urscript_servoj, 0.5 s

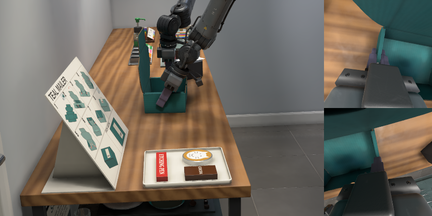R joints -6 27 -80 97 24 -77 52, 98 -90 87, 4 -15 -99, 10 -98 16, 0. L joints -46 2 -27 84 30 -7 10, 92 131 43, 52 6 -85, 11 -99 0, 13. Torso joints 738. Base. Camera -267 1851 607, 19 -93 -32, -98 -19 -5
servoj([-0.0993, 0.4664, -1.4034, 1.6943, 0.4202, -1.3470, 0.9105]) # right
rq_move(255) # right
servoj([-0.8058, 0.0308, -0.4786, 1.4591, 0.5200, -0.1246, 0.1722]) # left
rq_move(220) # left
set_torso([0.738])
set_base([0.000, 0.000, 0.0000])

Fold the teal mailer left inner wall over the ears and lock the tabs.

servoj([-0.1019, 0.4643, -1.4040, 1.6704, 0.4196, -1.3148, 0.9156]) # right
servoj([-0.7536, 0.0135, -0.4648, 1.3649, 0.5037, -0.0851, 0.1972]) # left
rq_move(231) # left
set_torso([0.736])
